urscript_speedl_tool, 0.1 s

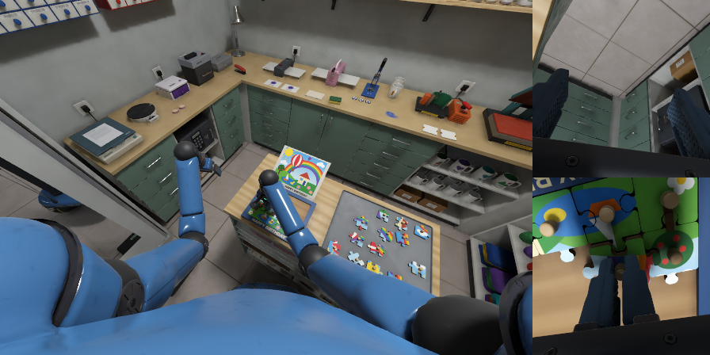R 10 772 397, 0 100 0, -84 0 54, 10. L -270 654 515, 4 94 34, -99 0 12, 94. Base. Camera 822, 0 81 59, 100 0 0

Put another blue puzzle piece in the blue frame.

speedl(in_tool([-0.001, 0.000, 0.030, 0.00, 0.00, 0.00]), a=5) # right
rq_move(254) # right
speedl(in_tool([0.000, 0.000, 0.000, 0.00, 0.00, 0.00]), a=5) # left
rq_move(0) # left
set_base([0.000, 0.000, 0.00])
